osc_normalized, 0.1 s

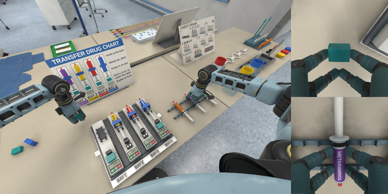R 469 -411 29, 0 0 -100, -34 94 0, 14, tips 19 -15 129, 19 15 130, -19 15 130, -19 -15 129. L 468 265 81, -11 11 -99, -68 -73 0, 30, tips 19 22 131, 19 -24 131, -19 -7 126, -19 5 126. Base. Camera 126 -18 612, 59 -14 -79, -24 -97 0

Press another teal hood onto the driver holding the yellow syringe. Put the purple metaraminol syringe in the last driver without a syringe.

[0.000, 0.000, 0.000, 0.000, 0.000, 0.000, 1.00, 0.000, 0.000, 0.000, 0.000, 0.000, 0.000, 0.000, 0.000, 0.000, 0.000, 0.000, 0.000, -0.076, -0.094, 0.016, 0.003, -0.001, 0.109, 0.73, 0.000, 0.007, 0.001, 0.000, -0.009, 0.003, 0.000, -0.007, 0.001, 0.000, 0.007, 0.000, 0.000, 0.000, 0.000]
